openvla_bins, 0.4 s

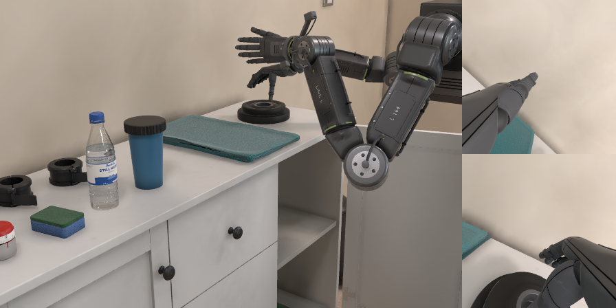R 98 -209 1958, -40 87 31, -67 -50 55, 81, tips 13 -10 103, 18 89 104, 3 90 105, -11 90 102, -24 88 86. L 107 -288 1508, 7 -24 97, 100 -2 -8, 25, tips 47 -87 63, 23 -121 81, 3 -128 86, -15 -122 82, -33 -101 74. Camera 1384, -2 -95 -32

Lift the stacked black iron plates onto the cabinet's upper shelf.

126 118 140 154 131 116 255 128 128 128 128 128 128 128 128 128 128 128 128 128 128 128 128 128 128 128 128 128 80 128 128 128 128 128 128 128 128 128 128 128 128 128 128 128
